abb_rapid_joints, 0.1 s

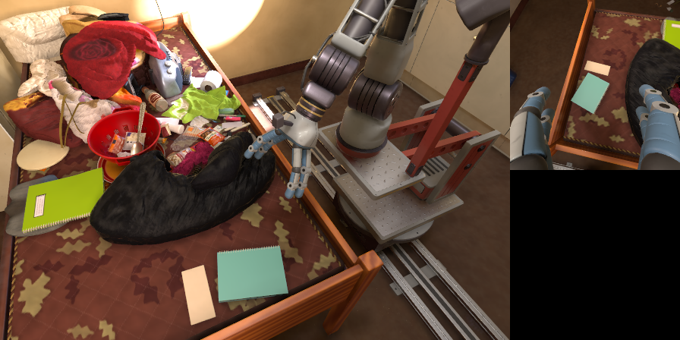R joints -26 -4 131 -22 21 122, 758 180 977, 56 13 -82, 22 -98 0, 126, tips 18 -74 147, 18 74 147, -18 74 147, -18 -74 147. Torso joints 266. Base. Camera 981 591 1504, -26 -61 -74, -91 40 -1
MoveAbsJ [-26.2,-4.5,130.6,-21.7,21.0,121.7], vmax, fine, tool0;
g_MoveTo 126.1;
Set_thumb [18.4,-73.8,146.7];
Set_index [18.4,73.6,146.7];
Set_middle [-18.4,73.6,146.7];
Set_ring [-18.4,-73.6,146.7];
Set_torso [266.0];
Set_base [0.0,0.0,0.0];

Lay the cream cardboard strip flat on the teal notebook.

MoveAbsJ [-26.1,-3.5,130.0,-21.4,21.1,120.4], vmax, fine, tool0;
Set_thumb [18.4,-70.3,146.7];
Set_index [18.4,70.6,146.7];
Set_middle [-18.4,70.6,146.7];
Set_ring [-18.4,-70.6,146.7];
